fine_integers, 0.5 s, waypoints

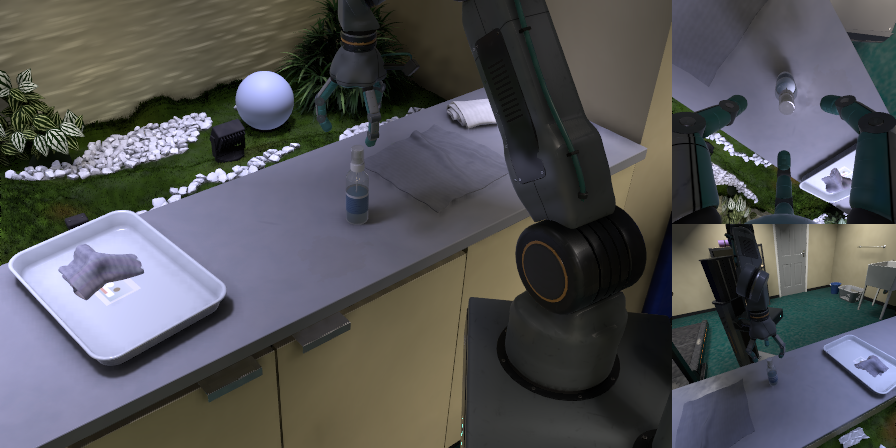R 394 -416 200, 0 1 -100, 46 89 1, 89, tips 0 -53 146, 45 26 146, -46 26 147. Camera 240 803 865, 13 -80 -58, -99 -15 -1
39356,-41582,20035,7381,30504,96,8921,0,-5284,14634,4531,2627,14649,-4557,2627,14667

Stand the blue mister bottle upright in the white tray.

39301,-41180,16910,7392,30511,63,7907,0,-4684,14634,4131,2327,14649,-4157,2427,14667
